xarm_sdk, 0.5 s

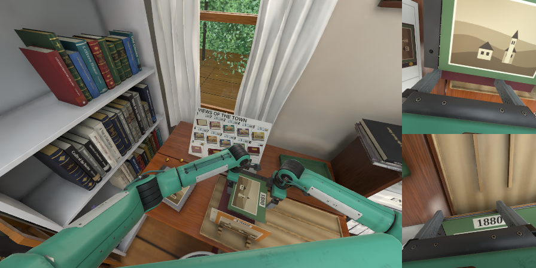R 400 -348 74, 2 4 -100, -89 46 0, 110. L 484 -188 76, -2 -4 -100, -89 46 0, 110. Base. Head -6 45. Camera 137 16 775, 70 -8 -71, -10 -99 2
right.set_servo_cartesian([399.6, -348.1, 74.2, 179.8, 2.5, -117.3])
right.set_gripper_position(850)
left.set_servo_cartesian([484.1, -188.3, 75.8, 179.8, -2.4, -117.2])
left.set_gripper_position(850)
base.move(0.0, 0.0, 0.0)
head.move(-5.9, 45.1)

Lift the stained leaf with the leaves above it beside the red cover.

right.set_servo_cartesian([381.8, -330.4, 58.3, 179.7, 4.1, -118.4])
left.set_servo_cartesian([456.3, -183.0, 59.3, 180.0, -4.0, -117.4])
head.move(-6.0, 45.3)
